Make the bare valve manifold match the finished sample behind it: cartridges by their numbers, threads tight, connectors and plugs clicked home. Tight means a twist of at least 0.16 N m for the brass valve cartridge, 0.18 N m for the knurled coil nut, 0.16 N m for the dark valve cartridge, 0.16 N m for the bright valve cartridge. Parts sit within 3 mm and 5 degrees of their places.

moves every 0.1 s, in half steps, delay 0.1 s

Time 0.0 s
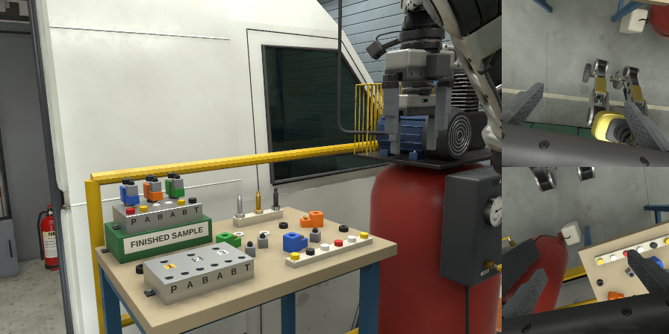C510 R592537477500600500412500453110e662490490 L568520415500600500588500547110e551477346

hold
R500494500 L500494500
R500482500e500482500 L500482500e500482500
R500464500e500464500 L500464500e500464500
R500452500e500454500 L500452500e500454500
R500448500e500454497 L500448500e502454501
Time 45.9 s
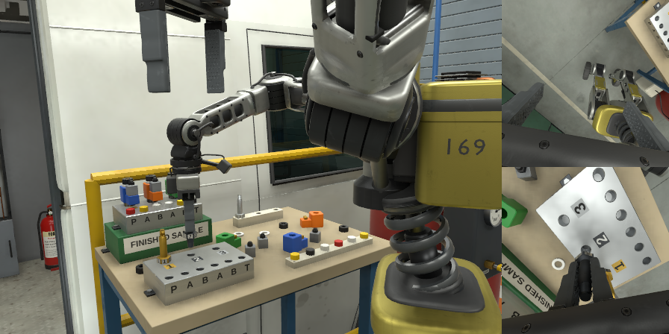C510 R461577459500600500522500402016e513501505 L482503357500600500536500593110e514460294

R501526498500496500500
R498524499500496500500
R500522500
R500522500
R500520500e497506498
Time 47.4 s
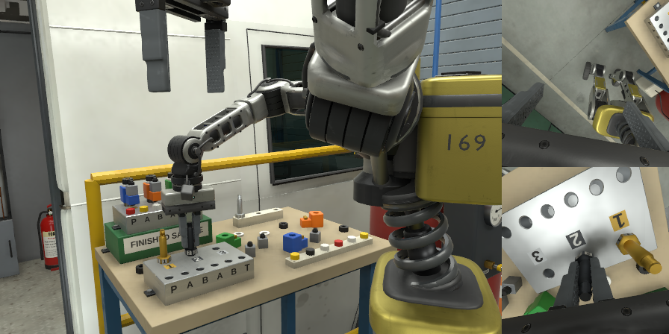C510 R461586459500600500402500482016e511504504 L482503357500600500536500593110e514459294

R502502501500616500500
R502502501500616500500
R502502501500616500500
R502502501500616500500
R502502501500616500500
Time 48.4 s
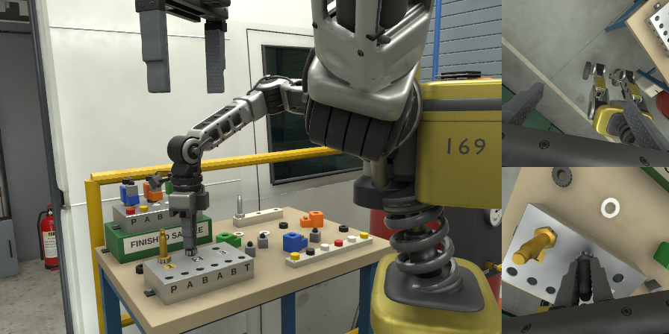C510 R461586459500600500538500592016e510501502 L482503357500600500536500593110e514460294

R500502500500616500500
R500502500500616500500
R500502500500616500500
R500502500500616500500
R500502500500608500500
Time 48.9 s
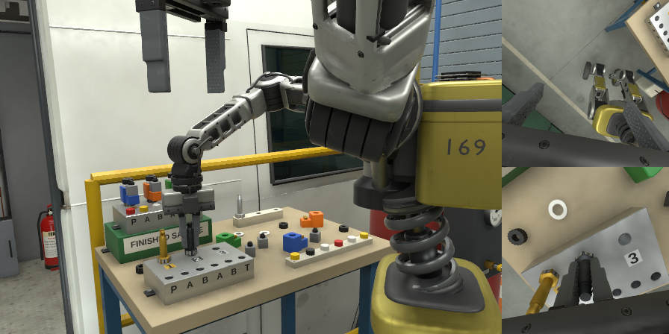C510 R461586459500600500599500510016e510500502 L482503357500600500536500593110e514460294

R500502500500568500500
R500502500500526500500
hold
hold
R500502500500498500510
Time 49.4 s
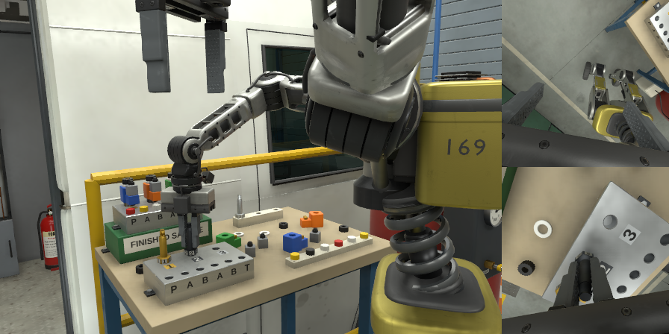C510 R461586459500600500598500479016e510500502 L482503357500600500536500593110e514460294

R500500500500490500500
R500500500500450500500
R500498500500408500500e500498500
R500498500500388500500
R498498499500384500500
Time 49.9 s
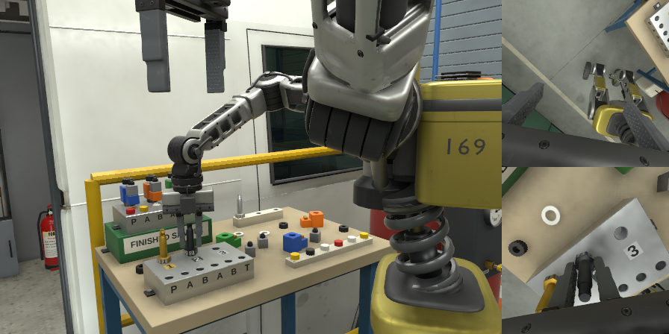C510 R461586459500600500594500535026e510500502 L482502357500600500536500593110e514460294

R500500500500384500500
R500500500500384500500
R500502500500384500500
R500500500500384500500e500502500
R500500500499384502500
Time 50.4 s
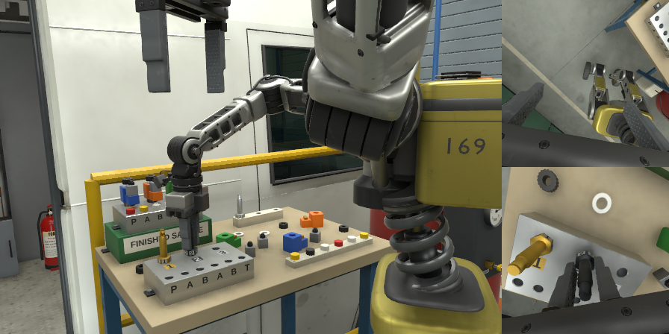C510 R461586459500600500503500600026e510502503 L482503357500600500536500593110e514460294

R500500500499384502500
R500500500500386500500
R500500500500384500500
R500500500500384500500e498500499
R500500500500384500500
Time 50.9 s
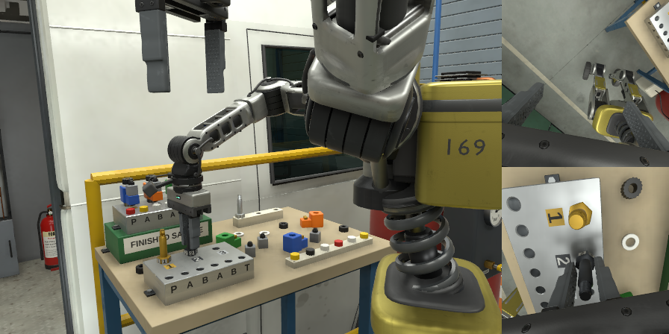C510 R461586459500600500420500560026e511503503 L482502357500600500536500593110e514460294

R500500500500384500500
R500502500500384500500
R500500500500384500500
R500500500500384500500
R500500500500384500500e500500500
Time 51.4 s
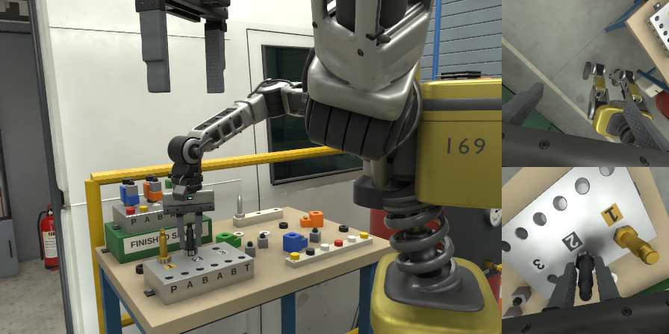C510 R461586459500600500409500458026e511505504 L482503357500600500536500593110e514460294

R500500500500384500500
R500500500500384500500
R500500500500386500500
R500500500500386500500
R500500500500392500475e500498500
